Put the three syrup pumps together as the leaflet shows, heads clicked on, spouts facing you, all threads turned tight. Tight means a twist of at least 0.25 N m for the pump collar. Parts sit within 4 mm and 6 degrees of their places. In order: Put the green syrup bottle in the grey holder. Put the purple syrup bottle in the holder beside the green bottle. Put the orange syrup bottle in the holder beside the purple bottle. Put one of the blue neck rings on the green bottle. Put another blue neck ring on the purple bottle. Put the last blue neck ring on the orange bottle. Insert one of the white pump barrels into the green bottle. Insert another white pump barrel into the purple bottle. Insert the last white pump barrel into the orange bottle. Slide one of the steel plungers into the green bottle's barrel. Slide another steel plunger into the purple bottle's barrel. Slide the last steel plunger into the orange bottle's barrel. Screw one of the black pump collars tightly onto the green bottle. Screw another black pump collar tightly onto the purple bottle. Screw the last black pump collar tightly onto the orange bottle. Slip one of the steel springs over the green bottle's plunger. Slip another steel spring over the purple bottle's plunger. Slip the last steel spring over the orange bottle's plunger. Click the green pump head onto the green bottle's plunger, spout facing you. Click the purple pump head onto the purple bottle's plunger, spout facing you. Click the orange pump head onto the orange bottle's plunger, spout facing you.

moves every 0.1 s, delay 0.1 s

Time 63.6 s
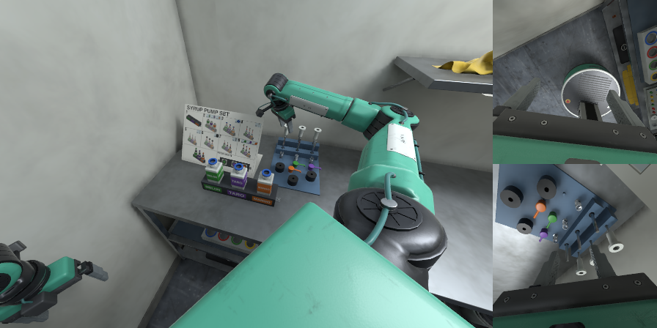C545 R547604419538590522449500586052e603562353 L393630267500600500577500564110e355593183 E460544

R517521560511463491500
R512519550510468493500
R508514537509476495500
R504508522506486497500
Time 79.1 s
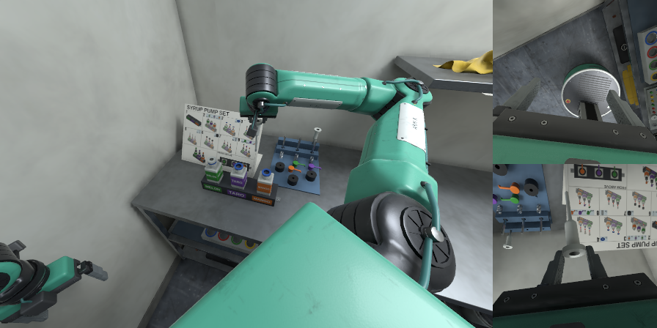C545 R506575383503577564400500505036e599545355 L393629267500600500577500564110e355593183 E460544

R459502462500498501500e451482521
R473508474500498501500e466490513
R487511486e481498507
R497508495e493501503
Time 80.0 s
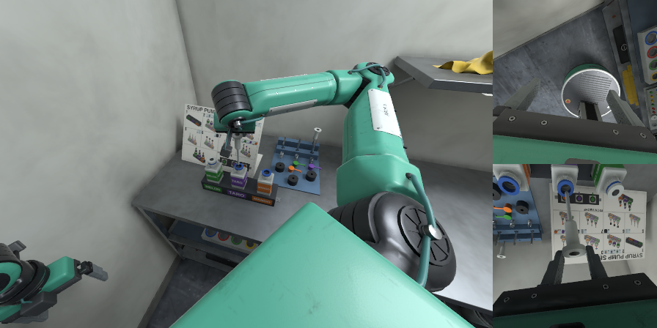C545 R491578369501576564400499502036e578539364 L393629267500600500577500564110e355593183 E460544

R501499500
R502500500
hold
hold
R500499499
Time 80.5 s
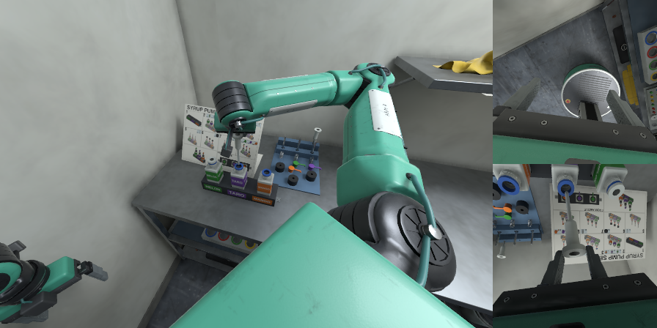C545 R491579369501576564400499502036e579539364 L393629267500600500577500564110e355593183 E460544

hold
R500506499
R500518499499500500500
R500531499
R500540499
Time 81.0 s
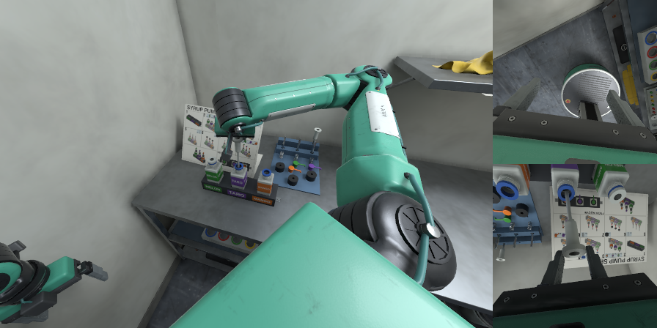C545 R491584369501577564400499502036e578540365 L393629267500600501577500564110e355593183 E460544

R501540499
R501532499
R501524499e495507501
R500522498
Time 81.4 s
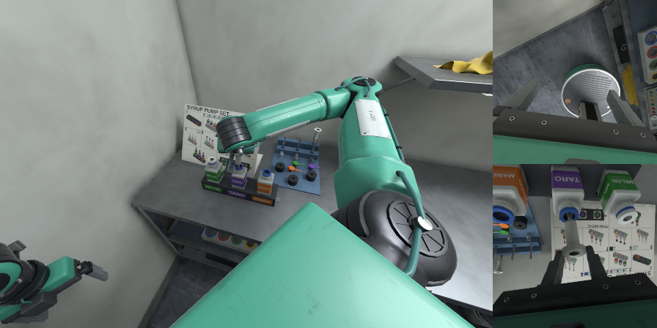C545 R491600369501577564400500502036e578547366 L393629267500600500577500563110e355593183 E460544

R500524499
R501528499
R501528498
R500522500
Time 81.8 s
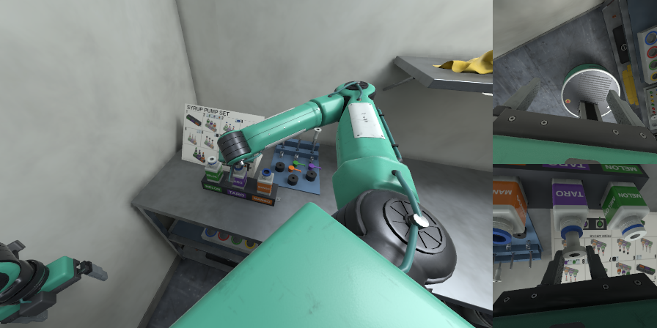C545 R491610369501577564400500502036e576550367 L393629267500600501577500564110e355593184 E460544

R500510499
hold
hold
hold
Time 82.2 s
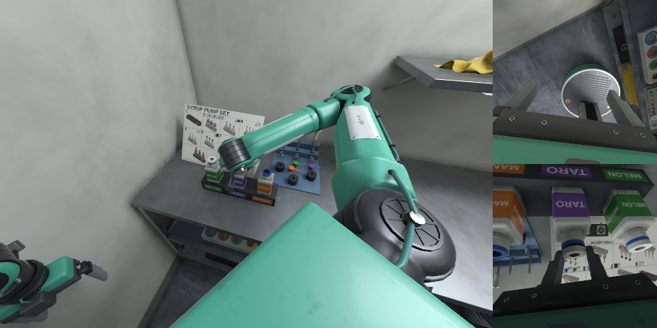C545 R490614369501577564400499502036e575553367 L393629267500600501577500563110e355593183 E460544

R501499500
hold
hold
R501500499
R500502499
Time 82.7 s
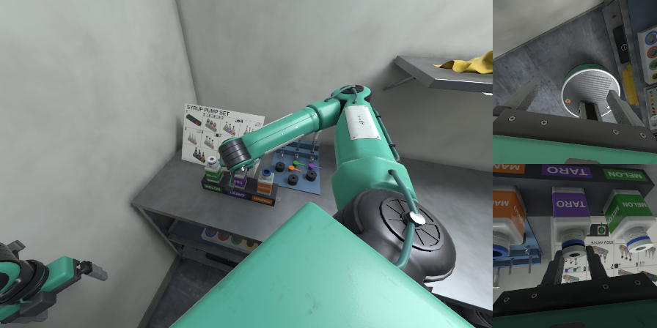C545 R491615369501577564400499502036e576553367 L393629267500600500577500564110e355593183 E460544

hold
hold
hold
R501500499
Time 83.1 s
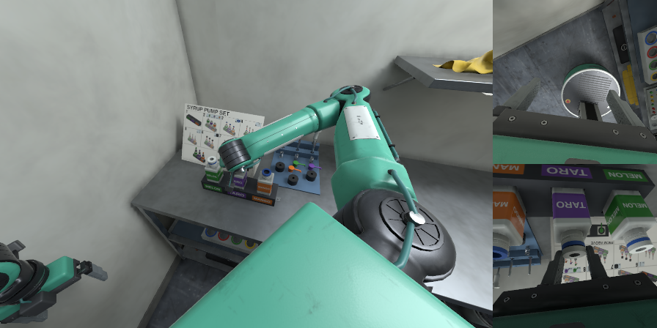C545 R490615369501577564400499502036e575553367 L393629267500600500577500564110e355593183 E460544

R501500499500500500517
hold
hold
hold
R501497499
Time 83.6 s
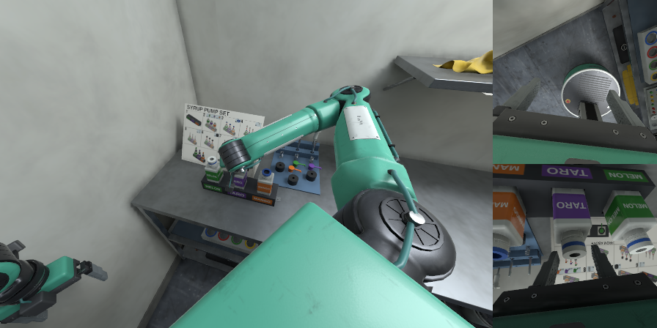C545 R491615369501577564400500502053e575553367 L393629267500600500577500564110e355593183 E460544

R501490499
R502481500499502500500
R509471504496510500500
R518465508492520501500
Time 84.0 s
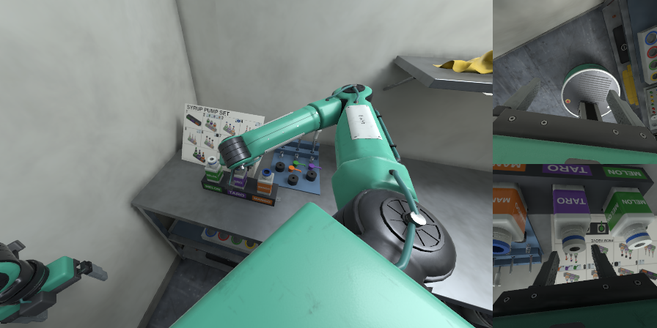C545 R491612369502577563400500503053e576552367 L393629267500600500577500563110e355593183 E460544

R525461511489528503500e515485494
R529459512487533505500e517485492
R532461514487535506500
R533466515487535507500
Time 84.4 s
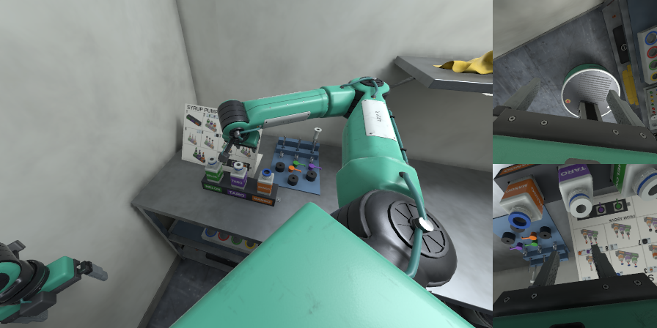C545 R500596374519586547408499540053e582546364 L393629267500600501577500564110e355593183 E460544

R534473517488535509500
R536480519490535511500
R538488521492535512500
R540494524493535512500
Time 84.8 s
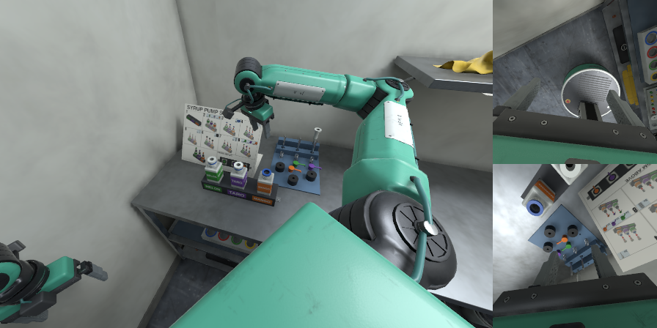C545 R515584381524595519440499580053e594546358 L393629267500600500577500564110e355593183 E460544

R542500527495535513500
R543505529497535514500
R545509531499535515500
R545512532501534514500
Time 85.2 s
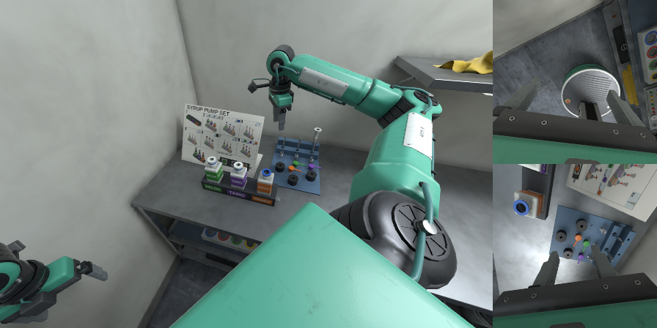C545 R532584393509600501489500599053e608552349 L393629267500600500577500564110e355593183 E460544

R546514533503535514500
R545515534505535513500
R544516534507535513500
R543518534509535512500e519510476
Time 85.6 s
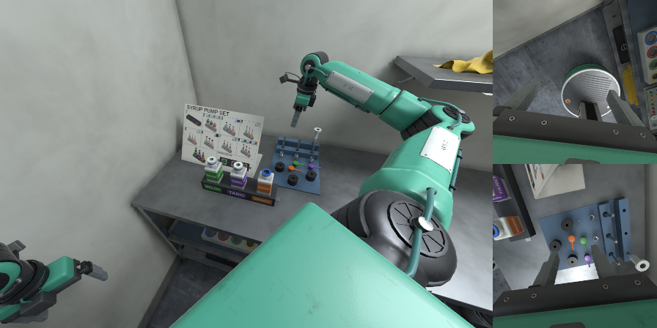C545 R551590407489599505539500592053e619556337 L393629267500600500577500564110e354593183 E460544

R543520534510535511500e517511477 Le500503502
R542521533511534509500e513508480
R541522532513534508500e512506481
R542525531514535507500
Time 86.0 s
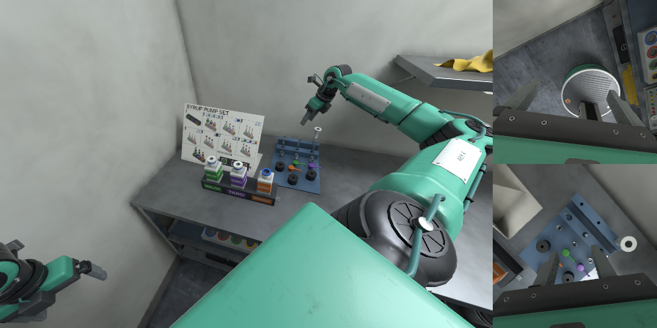C545 R570599422481595526580500560053e627560328 L393628267500600500577500563110e354593183 E460544

R541526530514534505500
R538523528513532503500
R529518521511525501500
R519512514508517500500
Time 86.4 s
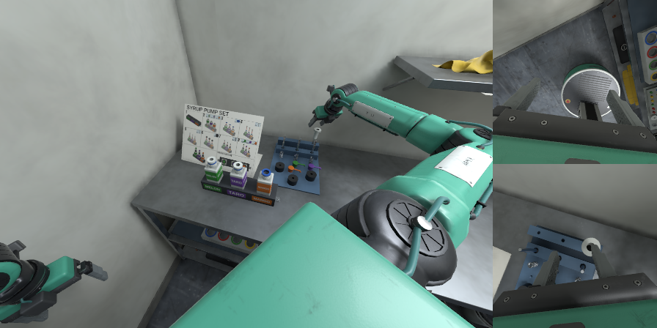C545 R588610436493586550599500515053e630561322 L393629267500600500577500564110e354593183 E460544

R508504506505508499500
R502500501
hold
R499499499500500500500
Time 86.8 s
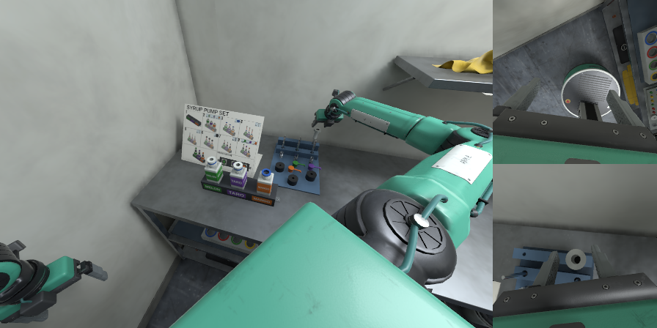C545 R593613440501582557600499499053e630561322 L393629267500600500577500564110e354593183 E460544

hold
R499500498
R499506498
R499512498
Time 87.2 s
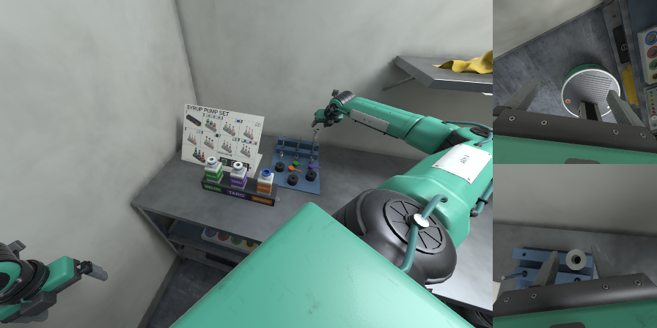C545 R593614440501582557600499499053e630561322 L393629267500600500577500564110e354593183 E460544

R499512498
R499507498e498503503
R499502498
R500499499500500500500
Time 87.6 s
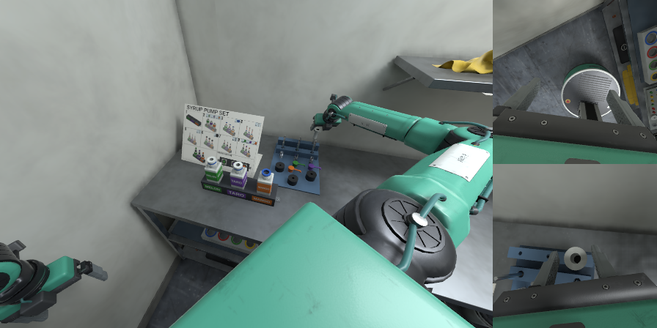C545 R593619440501582557600499499053e630561323 L393629267500600500577500564110e354593183 E460544

hold
R500499499500500500477
hold
hold
